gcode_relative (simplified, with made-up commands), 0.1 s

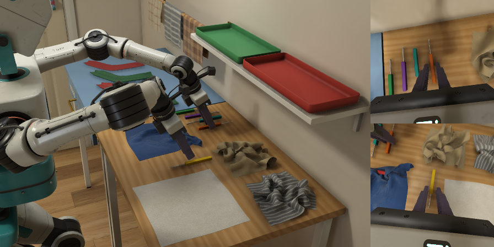R 527 -148 831, 42 0 -91, 0 -100 0, 25. L 694 37 799, 42 0 -91, 0 -100 0, 22. Base. Camera 96 -1138 1554, 34 80 -50, 92 -39 0

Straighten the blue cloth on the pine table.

T2 G91 G1 X-0.9 Y0.4 Z0.7
